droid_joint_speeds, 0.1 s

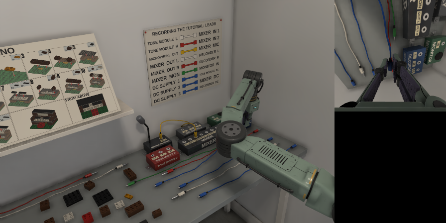R joints -5 96 77 81 -88 -91 34, 735 -381 117, 16 -19 -97, 92 -32 22, 11. Torso joints 580. Base. Camera 226 595 706, 66 -61 -43, -70 -71 -8

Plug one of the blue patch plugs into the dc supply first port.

[-0.39, 0.12, 0.09, 0.61, 0.81, 0.44, 0.51, 0.95, 0.001, 0.000, 0.000, 0.00]
